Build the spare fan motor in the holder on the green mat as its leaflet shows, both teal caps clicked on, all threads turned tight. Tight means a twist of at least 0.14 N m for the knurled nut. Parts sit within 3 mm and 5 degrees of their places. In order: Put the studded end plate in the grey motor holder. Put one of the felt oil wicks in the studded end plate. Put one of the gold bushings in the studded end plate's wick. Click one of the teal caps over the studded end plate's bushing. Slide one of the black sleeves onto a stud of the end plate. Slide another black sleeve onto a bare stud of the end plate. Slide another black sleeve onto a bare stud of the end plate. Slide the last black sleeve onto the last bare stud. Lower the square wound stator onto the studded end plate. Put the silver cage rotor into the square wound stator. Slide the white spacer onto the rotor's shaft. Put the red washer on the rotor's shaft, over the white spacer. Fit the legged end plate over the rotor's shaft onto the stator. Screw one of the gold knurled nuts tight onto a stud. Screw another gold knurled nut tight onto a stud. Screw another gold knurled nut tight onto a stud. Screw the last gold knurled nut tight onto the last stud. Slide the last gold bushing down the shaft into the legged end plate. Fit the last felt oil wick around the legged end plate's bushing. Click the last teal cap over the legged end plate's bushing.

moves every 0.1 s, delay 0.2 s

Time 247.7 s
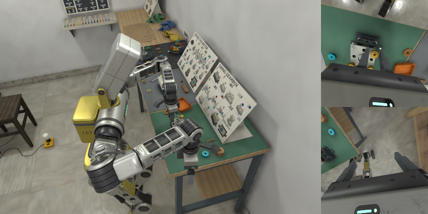C541 R516689377500600500500500400110e454636341 L503729485500600499467501594029e491681556

L500500500500445500500
L500500500500445500500e500497500
L500500500500446500500
L500500500500445500500
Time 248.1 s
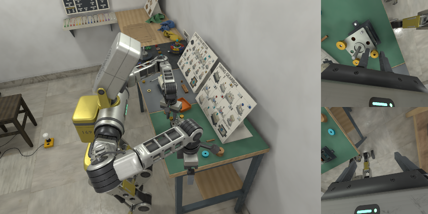C541 R516689377500600500500500400110e454635341 L503729485500600499408500538029e491681556

L500500500500445500500
L500500500500445501500
L500500500500445501500e500495501
L500500500500445500500
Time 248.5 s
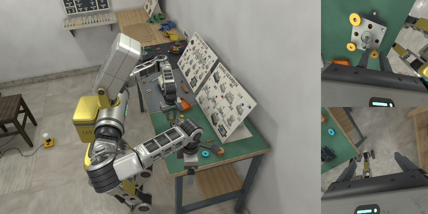C541 R516689377500600500500500400110e454636341 L503729485500600500410500457029e491681556

L500499500500445500500
L500500500500445500500
L500500500501445500500
L500500500501446500500
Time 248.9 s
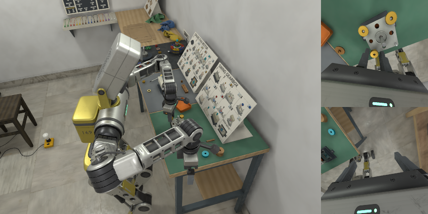C541 R516689377500600500500500400110e454636341 L503729485500600499472499404029e491680557

L500500500500446500500
L500500500500445500500
L500500500500446501500e501497501
L500500500500451500500
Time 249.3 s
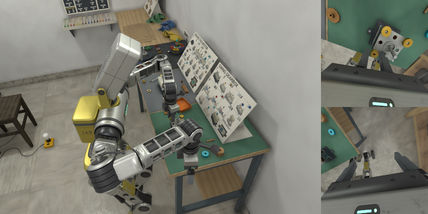C541 R516689377500600500500500400110e454636341 L503729485500600500543500410029e491680556

L501500501500459500500
L500500500500476500500
L500500500500492500500
L500500500500499500500
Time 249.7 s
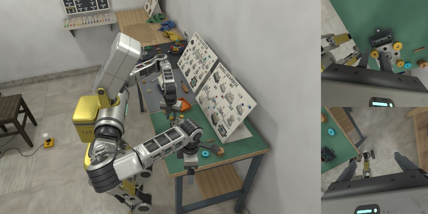C541 R516689377500600500500500400110e454635341 L503729485500600500596500472029e491679556

hold
L500500500500500500471
hold
hold
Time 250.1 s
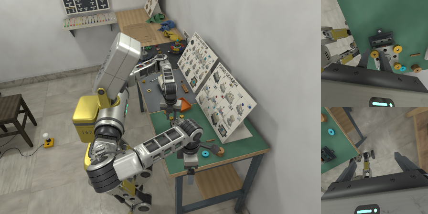C541 R516689377500600500500500400110e454635341 L503729485500600500598500479029e491679556

hold
L500500500500503500500
L500500500500518500500
L500500500500534500500
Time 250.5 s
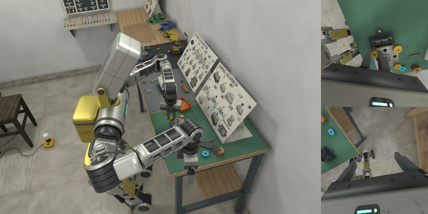C541 R516689377500600500500500400110e454635341 L503729485500600500598500479020e491679556

L500500500500545500500
L500500500500552500500e501499500
L500500500500555500500
L500500500500555500500
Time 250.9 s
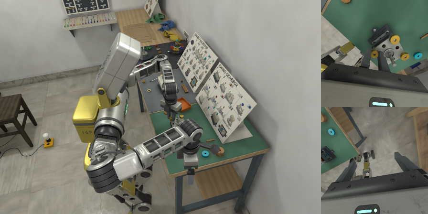C541 R516689377500600500500500400110e454635341 L503729485500600500572500431020e491680556

L500500500500555500500
L500500500500555500500
L500500500500555500500e500498501
L500500500500555500500
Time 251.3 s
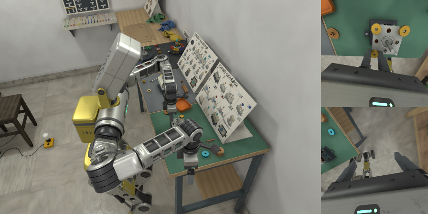C541 R516689377500600500500500400110e454636341 L503729485500600500496500400020e491680556

L500500500500555500500
L500500500500555500500
L500500500500555500500
L500500500500555500500
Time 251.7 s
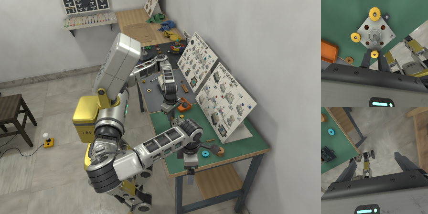C541 R516689377500600500500500400110e454636341 L503729485500600500423500436020e491680556

L500500500500555500500
L500500500500555500500e500498500
L500500500500555500500
L500500500500555500500
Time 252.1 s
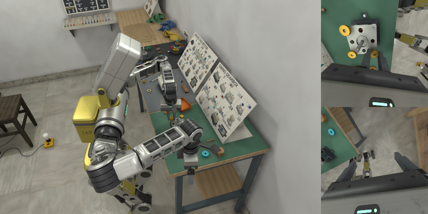C541 R516689377500600500500500400110e454636341 L503729485500600500401500515020e491681556

L500500500500555500500
L500500500500555500500
L500500500500555500500
L500500500500555500500e500498499
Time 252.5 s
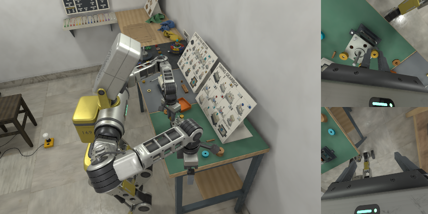C541 R516689377500600500500500400110e454636341 L503729485500600500445500583020e491681556

L500501500500555500500
L500501500500555500500
L500501500500555501500
L500501500500554500500
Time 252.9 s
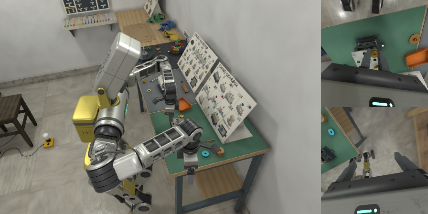C541 R516689377500600500500500400110e454635341 L503729485501600500525500597020e491681556

L500501500500549500500
L500501500500541500500
L500500500500524500500
hold
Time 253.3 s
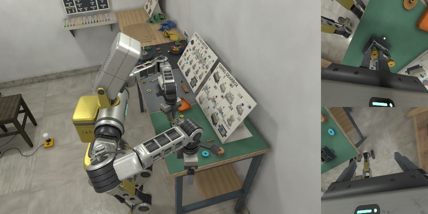C541 R516689377500600500500500400110e454635341 L503729485500600500586500552020e491682556

L500500500500501500500
hold
L500500500500500500510
L500500500500500500509
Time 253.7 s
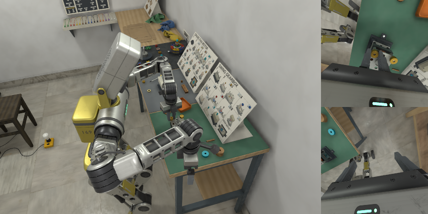C541 R516689377500600500500500400110e454635341 L503729485500600500592500539020e491683556

hold
hold
L500500500500497500500
L500500500500482500500e500496500
L500500500500466500500
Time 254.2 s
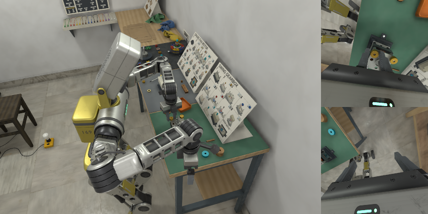C541 R516689377500600500500500400110e454635341 L503729485500600500592500539029e491683556

L500500500500455500500
L500501500500448500500
L500500500500445500500
L500500500500445500500e500496501
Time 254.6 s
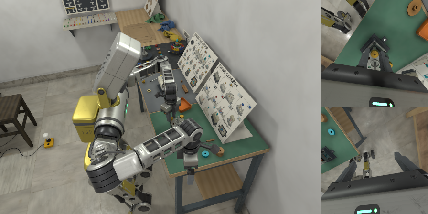C541 R516689377500600500500500400110e454635341 L503730485500600500565500576029e491682556

L500500500500445500500
L500500500500445501500
L500499500500445501500
L500500500500445500500
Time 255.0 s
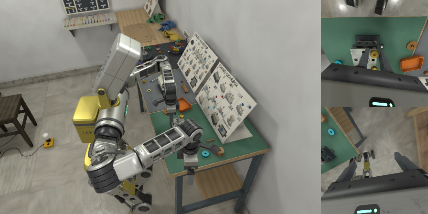C541 R516689377500600500500500400110e454636341 L503730485500600500487500599029e491681556

L500500500500445500500
L500500500500445500500
L500500500500445500500
L500500500500446500500e500496499
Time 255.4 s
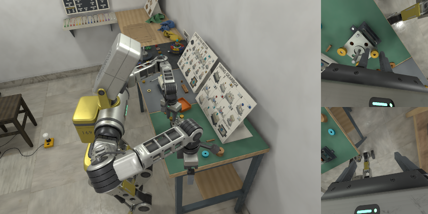C541 R516689377500600500500500400110e454636341 L503730485500600500418500557029e491681556

L500500500500446500500
L500500500500445500500
L500501500500445500500
L500500500500445500500
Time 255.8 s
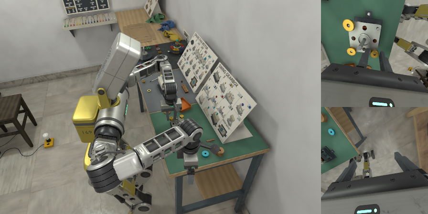C541 R516689377500600500500500400110e454635341 L503729485500600500401500487029e491680556

L500500500500445500500
L500500500500445500500e500497500
L500500500500445500500
L500499500500445500500
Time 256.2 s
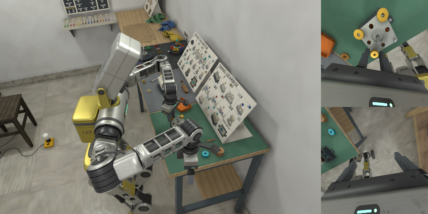C541 R516689377500600500500500400110e454636341 L503730485500600500443500418029e491681556

L500500500500445501500
L500500500500445501500e501497499
L500500500501445500500
L500500500501446500500
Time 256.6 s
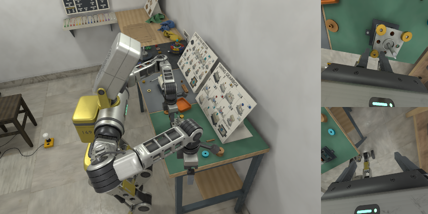C541 R516689377500600500500500400110e454636341 L503730485500600499534499406029e491680557

L500500500500451500500
L500500500500459500500
L500500500500476500500
hold
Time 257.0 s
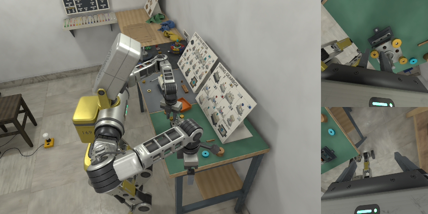C541 R516689377500600500500500400110e454636341 L503730485500600500591500459029e491680556

L500500500500499500500
hold
hold
L500500500500500500471
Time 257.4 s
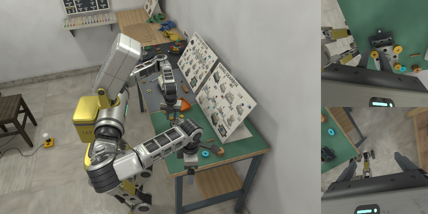C541 R516689377500600500500500400110e454636341 L503730485500600500598500480029e491680556

hold
hold
hold
L500500500500503500500
L500500500500518500500
